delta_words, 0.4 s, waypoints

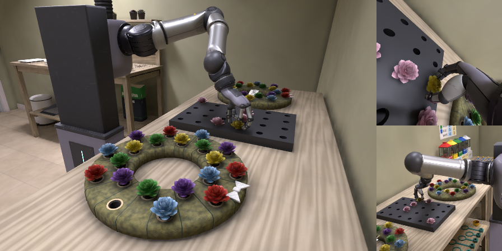R 159 268 659, 0 100 0, 70 0 -71, 44, tips 12 10 104, 20 66 106, 5 67 106, -8 34 55. Base. Camera 1177, 0 39 92, 100 -1 0

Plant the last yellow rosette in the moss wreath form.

R left 12 up 57 near 14 cw 3 close 18t500509499i500496499m500496499r500500497
